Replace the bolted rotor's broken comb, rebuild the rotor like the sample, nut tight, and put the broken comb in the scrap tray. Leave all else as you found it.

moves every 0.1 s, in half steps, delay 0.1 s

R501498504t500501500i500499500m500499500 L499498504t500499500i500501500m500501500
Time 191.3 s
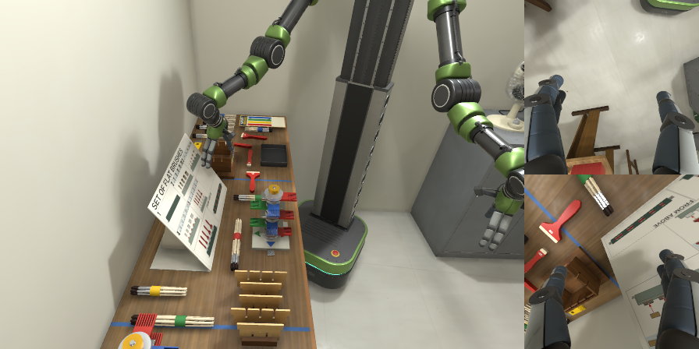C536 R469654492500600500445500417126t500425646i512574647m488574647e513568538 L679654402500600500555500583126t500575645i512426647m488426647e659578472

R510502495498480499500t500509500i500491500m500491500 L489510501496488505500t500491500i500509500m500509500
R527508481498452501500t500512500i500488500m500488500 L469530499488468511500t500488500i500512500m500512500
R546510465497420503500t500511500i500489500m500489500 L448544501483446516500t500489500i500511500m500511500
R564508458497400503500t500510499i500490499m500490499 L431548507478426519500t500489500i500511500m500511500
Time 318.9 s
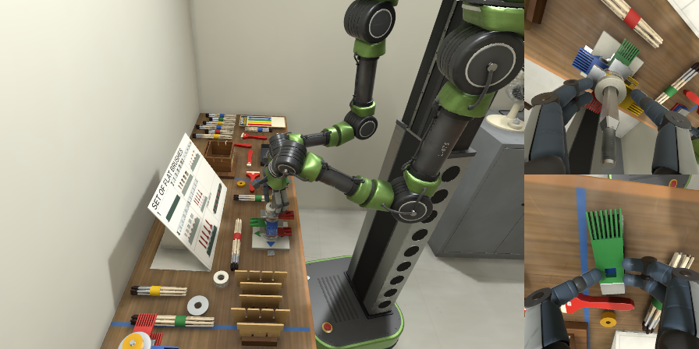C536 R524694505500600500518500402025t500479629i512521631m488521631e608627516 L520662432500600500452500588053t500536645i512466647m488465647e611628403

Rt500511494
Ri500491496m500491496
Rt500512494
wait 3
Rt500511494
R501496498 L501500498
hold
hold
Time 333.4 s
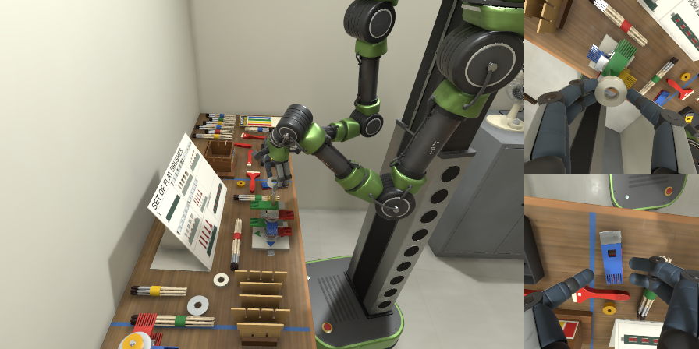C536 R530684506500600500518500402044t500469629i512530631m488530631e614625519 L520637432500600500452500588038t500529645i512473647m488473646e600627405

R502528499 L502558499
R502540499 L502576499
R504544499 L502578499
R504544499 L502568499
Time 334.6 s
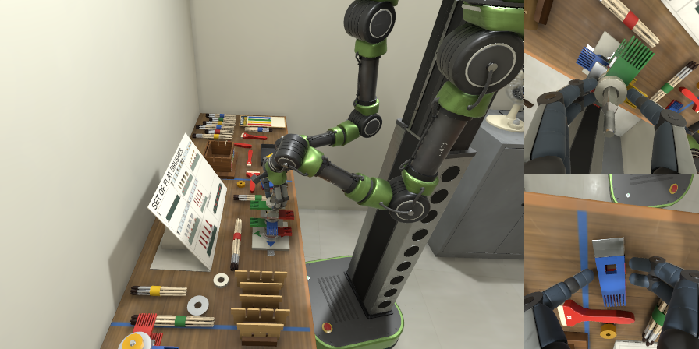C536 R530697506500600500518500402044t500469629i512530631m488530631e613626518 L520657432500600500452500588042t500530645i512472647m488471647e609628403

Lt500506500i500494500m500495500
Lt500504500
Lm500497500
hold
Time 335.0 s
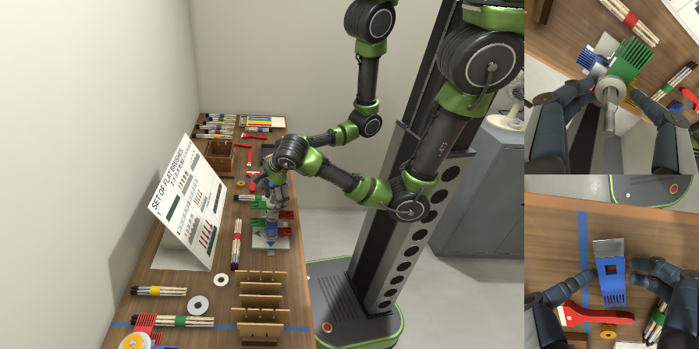C536 R530697506500600500518500402044t500469629i512530631m488530631e613626518 L520657432500600500452500588052t500535645i512466647m488467647e609628403

Rt500504500i500495500m500496500
Rt500511500i500489500m500489500
Rt500505498i500496499m500496499
Rt500502500i500498500m500498500
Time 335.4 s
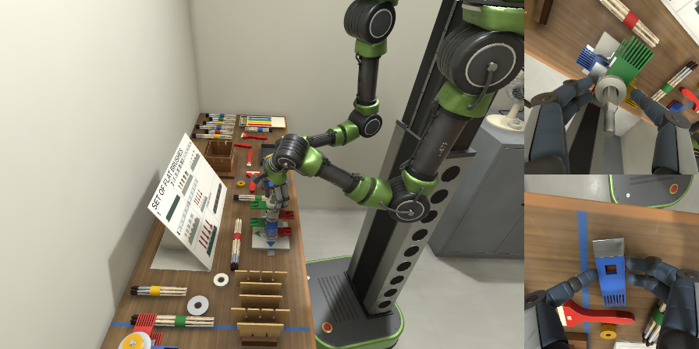C536 R530697506500600500518500402032t500475629i512524631m488524631e613626518 L520657432500600500452500588053t500536645i512465647m488466647e609628403

Rt500501500i500498500m500499500
Rt500505499i500496499m500496499
Rt500502501i500497500m500497500
Rt500502499i500498499m500498499
Rt500502499i500498499
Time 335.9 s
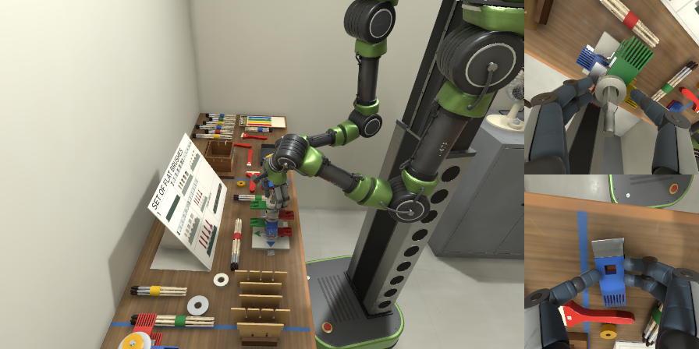C536 R530697506500600500518500402027t500478629i512521631m488522630e613626518 L520657432500600500452500588053t500536645i512465647m488466647e609628403

Rt500504499i500496499m500497499
R502498501t500504499i500496499
R502496501m500496499
R502494501t500505498i500495498
Ri500494498m500495498
R502494499t500507497m500495498
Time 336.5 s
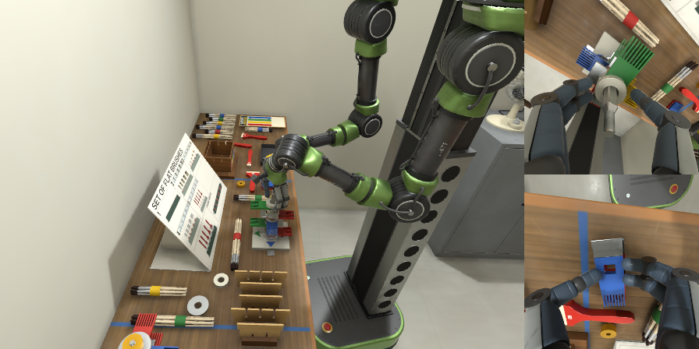C536 R530697506500600500518500402025t500479629i512521631m488521630e613626518 L520657432500600500452500588053t500536645i512465647m488466647e609628403

R502494499m500494498
Rt500508496i500493497
R500494500
Rt500509495i500492497m500493497
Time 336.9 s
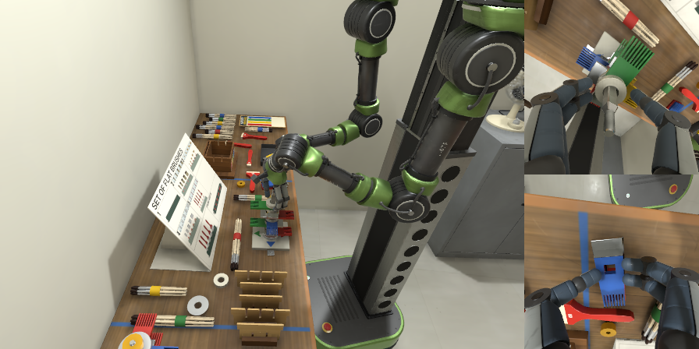C536 R531696506500600500518500402025t500479629i512521631m488521631e613626518 L520657432500600500452500588053t500536645i512465647m488466647e609628403

Rt500510495
Rm500492497
Rt500511494i500491496
Rm500491496
Rt500512494i500490496
hold
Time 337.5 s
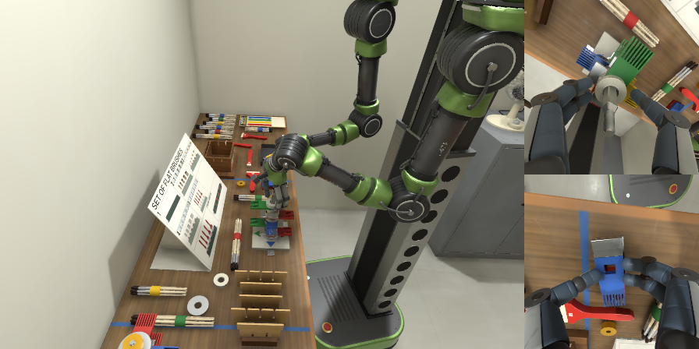C536 R530696506500600500518500402025t500479629i512521631m488521631e613626518 L520657432500600500452500588053t500536645i512465647m488466647e609628403

hold
R502498499 L502500499
hold
Rt500511494
R502498499 L502500499
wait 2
R502494499 L502494501
R502488499 L502484501
R502478501 L502472501
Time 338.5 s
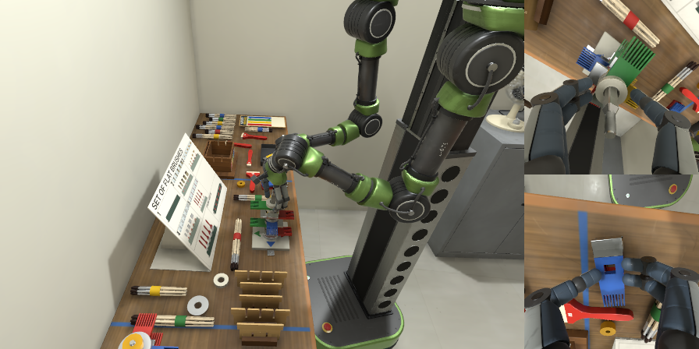C536 R530696506500600500518500402025t500479629i512521631m488521631e613626518 L520658432500600500452500588053t500536645i512465647m488466647e609628403

R503468497500498500500 L501464498
R507448477500484500500 L488466490499504502500
R510428451499466502500 L473474479499510502500
R515408427499450502500 L450490456501518502500
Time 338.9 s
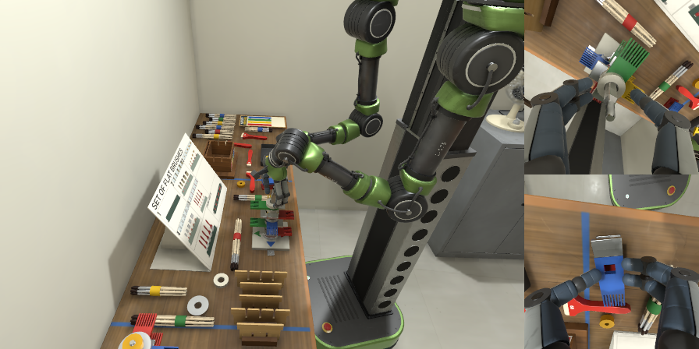C536 R531691505500600500521500402025t500479629i512521631m488521631e614625519 L519653432500600500452500588053t500536645i512465647m488465647e607628403

R518396411499438504500 L435504431501522502500
R521390402499432504500 L423518408503528503500
R522386396499428504500 L415526398503530503500
R522384390498426501500 L411534392503532503500
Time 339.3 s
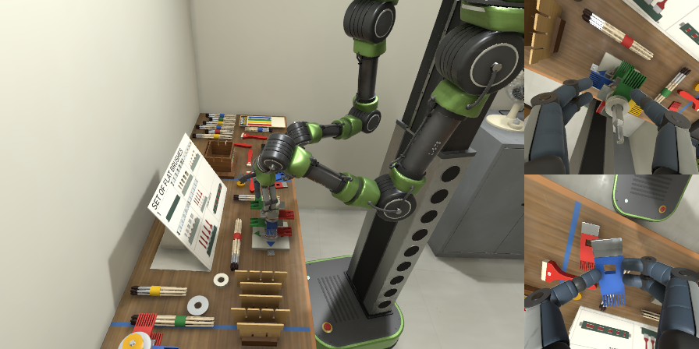C536 R533674491498600500551501414025t500479629i512521631m488521631e613625526 L509652422499600501463499593053t500536645i512465647m488465647e597627403

R521384387498424501500 L409542392503532505500
R517388386498426501500 L410550394503534505500
R511392386498426501500 L413556397503534503500
R501402384498430499500 L422562404503532503500
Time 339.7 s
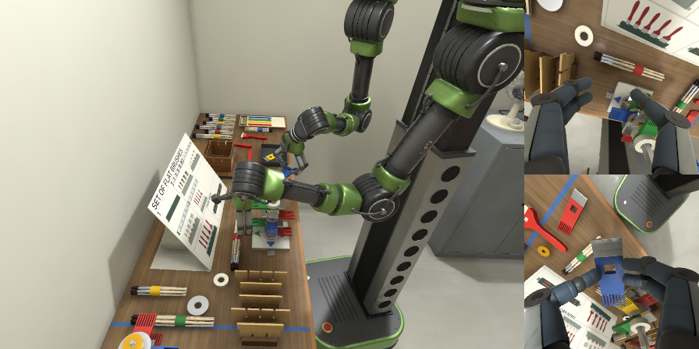C536 R536655472497600498583502444025t500479629i512521631m488521631e605626526 L493660404497600504482496598053t500536645i512465647m488465647e581622397

R487412381498436499500 L432568411501530502500
R465432379501444498500 L453580428498526501500
R444454379501452498500 L471588443496522499500
R425484386503462497500 L496594472492516498500
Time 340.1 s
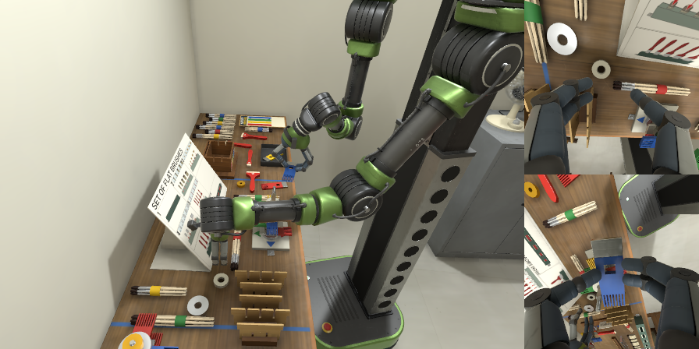C536 R534640452498600497598501480025t500479629i512521631m488521631e593628512 L481671388498600505500495600053t500536645i512465647m488465647e566614389

R417504399505472497500 L513588491488510497500
R439510432 L517562505
R468506468 L511530505
L505508504
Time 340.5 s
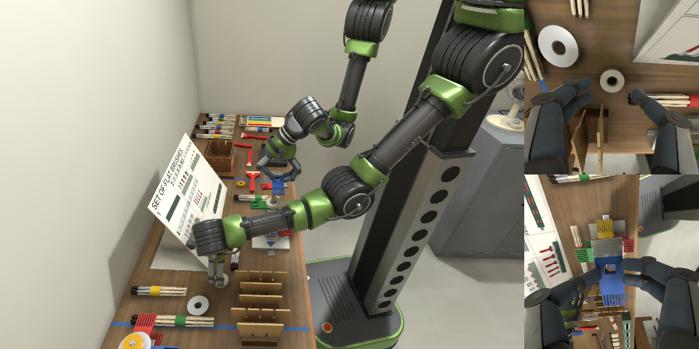C536 R522639434501600501600499499025t500479629i512521631m488521631e581627495 L481686384500600501507499600053t500536645i512465647m488465647e561611388

hold
hold
hold
hold
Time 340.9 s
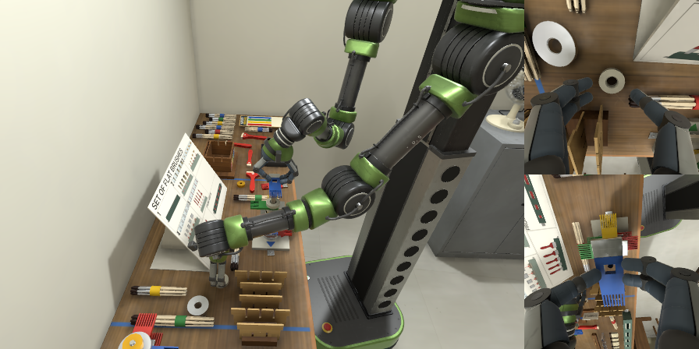C536 R520639433500600500600500499025t500479629i512521631m488521631e581626494 L481688385500600500507500600053t500536645i512465647m488465647e561611388

hold
R501500502 L501496502
L501496502
hold
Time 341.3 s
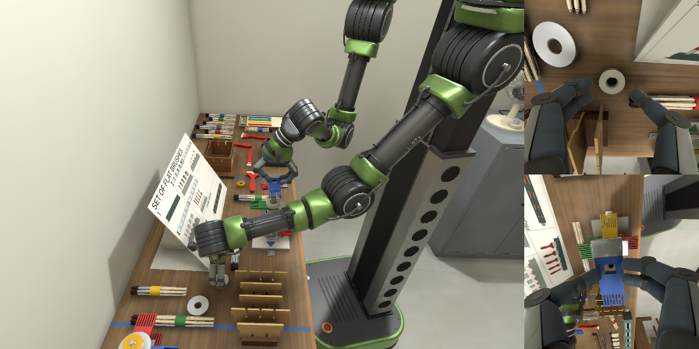C536 R520639433500600500600500499025t500479629i512521631m488521631e581626494 L481688384500600500507500600053t500536645i512465647m488465647e561611388

hold
R501502496
R502506492
R502510492
R504514495
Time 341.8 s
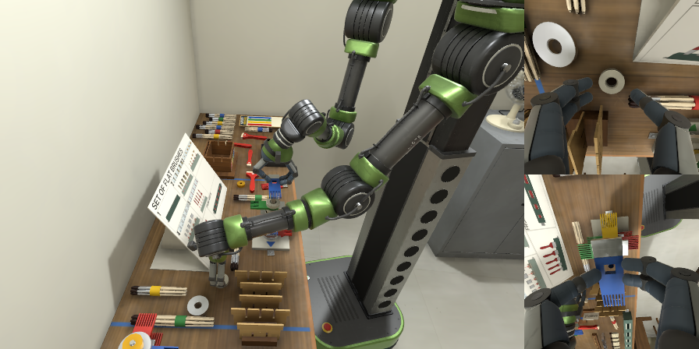C536 R520640432500600500600500499025t500479629i512521631m488521631e581626494 L481688385500600500507500600053t500536645i512465647m488465647e561611388

R502520499
R504528501
R503532503
R501532502
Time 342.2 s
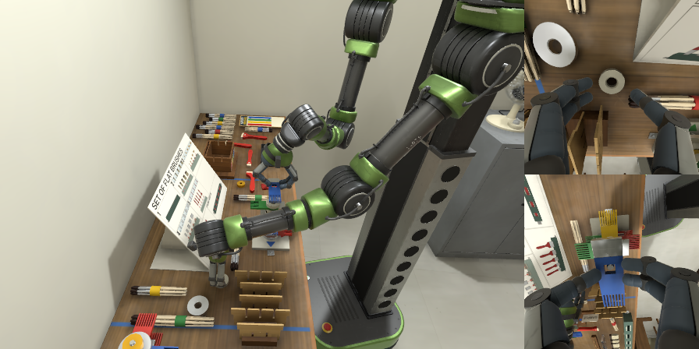C536 R520643431500600500600500499025t500479629i512521631m488521631e581627495 L481688385500600500507500600053t500536645i512465647m488465647e561611388

R501528502
R501522502 L501502502
R502518501 L501516502
R502518501 L499530504
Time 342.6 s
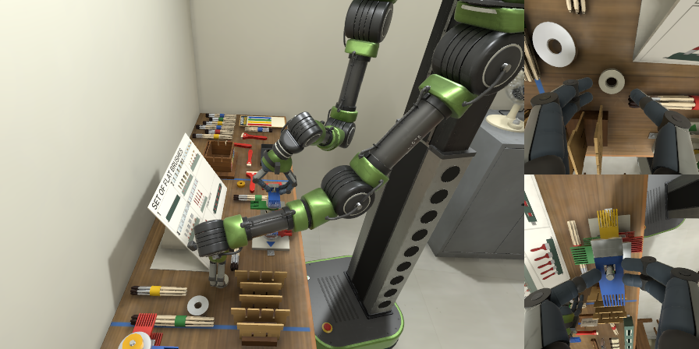C536 R520649432500600500600500499025t500479629i512521631m488521631e583627497 L481688385500600500507500600053t500536645i512465647m488465647e561611388

R501528502 L499538504
R501536502 L501536502
R501534502 L503528503
R501526502 L502518501
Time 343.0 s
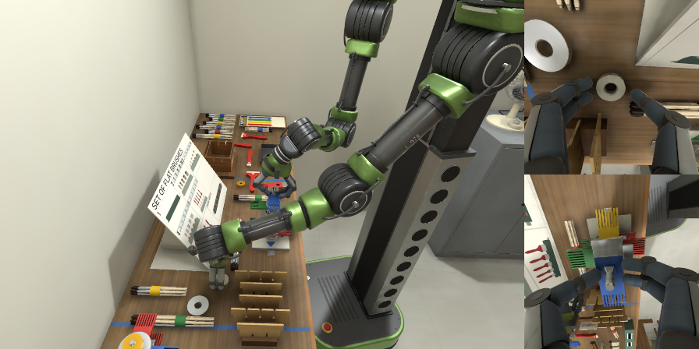C536 R520653432500600500600500499025t500479629i512521631m488521631e584627498 L481694385500600500507500600053t500536645i512465647m488465647e558609388

R501514502
hold
hold
R501500502t500508496i500493497m500494498 Lt500496500i500505500m500504500
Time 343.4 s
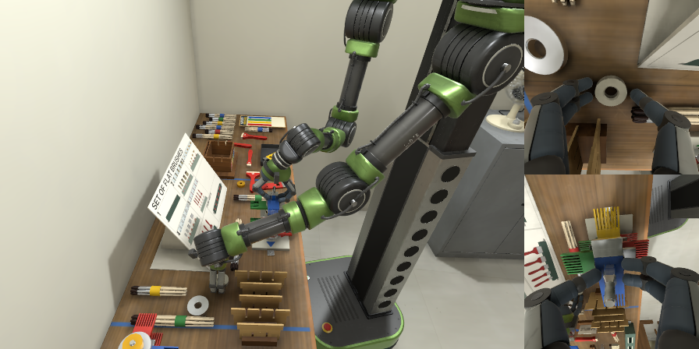C536 R520657432500600500600500499025t500479629i512521631m488521631e584628499 L481696385500600500507500600053t500536645i512465647m488465647e557608387

Rt500503499i500497499m500498499 L501500502t500495500m500505500
R501502502t500499500i500501500m500501500 Lt500495500i500506500m500505500
Rt500498500i500502500m500502500 Lt500495500i500506500m500505500
Rt500496500i500504500m500504500 Li500503499m500503499
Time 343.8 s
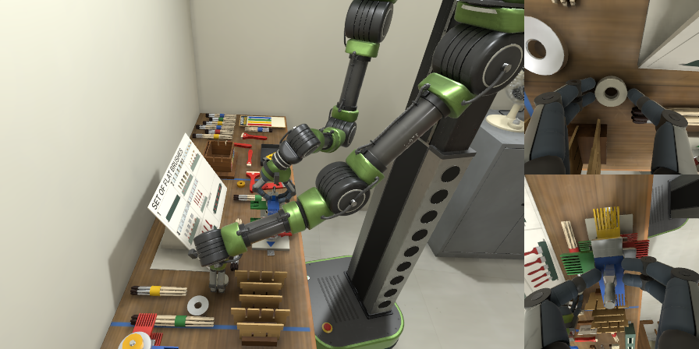C536 R520657432500600500600500499026t500478629i512521631m488521631e584628499 L480696385500600500507500600044t500531645i512470647m488470647e557608387

Rt500491500i500509500m500509500 Lt500487497i500510498m500510498
Lt500480493i500516495m500516495
Lt500480493m500516496
Rt500498501 Lt500483494i500515496
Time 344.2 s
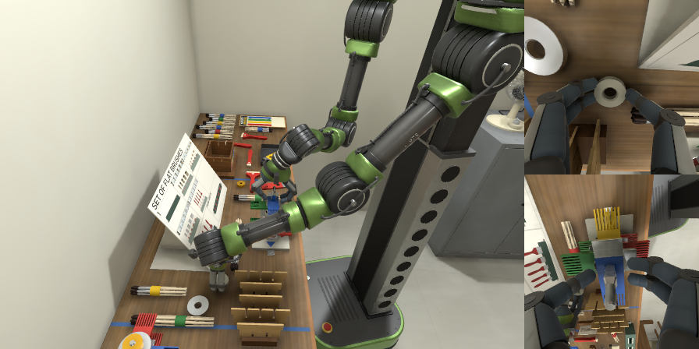C536 R520657432500600500600500499042t500470629i512529631m488529631e584628500 L480696385500600500507500600037t500527645i512473646m488472646e557608387

Lt500487496i500512497m500514497
Lt500491498i500510498m500511498
R502498501 Lt500490498
Lt500488497i500511497m500512497
Lt500489497i500509498m500510498
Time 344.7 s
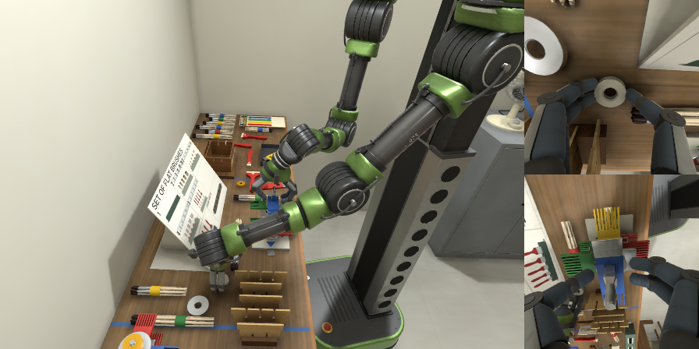C536 R520657432500600500600500499044t500469630i512530631m488530631e584628500 L480696385500600500507500600038t500528645i512473646m488472646e557608387

Lt500490498i500508499m500509498
hold
Lt500491498
Li500507498
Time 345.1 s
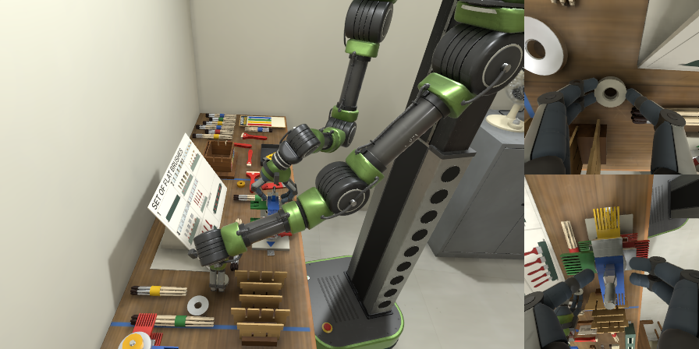C536 R520657432500600500600500499044t500469630i512530631m488530631e584628499 L480696385500600500507500600038t500528645i512473647m488472646e557608387

Lm500508498
L506500502t500492498
hold
hold
